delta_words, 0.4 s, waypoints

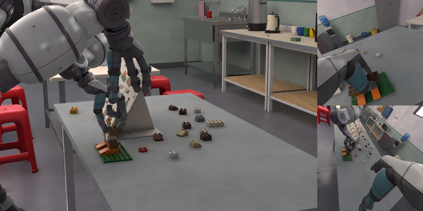R -85 260 1311, 1 100 0, 43 0 90, 119, tips 21 -14 152, 30 130 154, 6 130 155. L -162 455 1696, 7 96 -25, -96 0 -28, 14, tips 21 -34 153, 23 -80 155, 9 -56 79. Base. Camera 554, 0 22 98, 100 2 0

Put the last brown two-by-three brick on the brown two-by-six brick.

R right 0t500500500i500500500m500500500 L down 10 away 3 tipaway 0 close 14t501486497i502513497m500500499 B500500500
